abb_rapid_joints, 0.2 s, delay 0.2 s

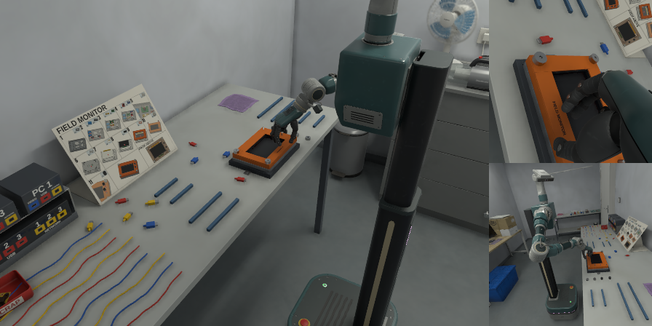R joints 5 65 -40 126 45 -44 8, 372 -160 890, 0 0 -100, 72 69 1, 32, tips 15 23 124, 24 71 125, 6 71 126, -10 40 66, -22 39 60. Torso joints 802. Base. Camera -196 1072 1715, 43 -70 -57, -86 -51 -2
MoveAbsJ [5.4,65.2,-39.6,126.1,44.8,-43.8,8.1], vmax, fine, tool0;
g_MoveTo 32.2;
Set_thumb [14.9,23.4,124.4];
Set_index [23.7,70.6,125.3];
Set_middle [6.0,70.7,125.6];
Set_ring [-9.7,40.0,65.7];
Set_little [-21.7,39.1,59.6];
Set_torso [801.6];
Set_base [0.0,0.0,0.0];

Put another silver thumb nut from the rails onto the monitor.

MoveAbsJ [4.4,83.6,-42.9,118.2,80.4,-25.3,-25.8], vmax, fine, tool0;
g_MoveTo 32.5;
Set_thumb [14.6,23.4,124.5];
Set_index [23.6,70.3,125.6];
Set_middle [6.0,70.8,125.5];
Set_ring [-9.7,40.0,65.6];
Set_little [-21.6,39.1,59.7];
Set_base [0.1,-0.1,0.0];
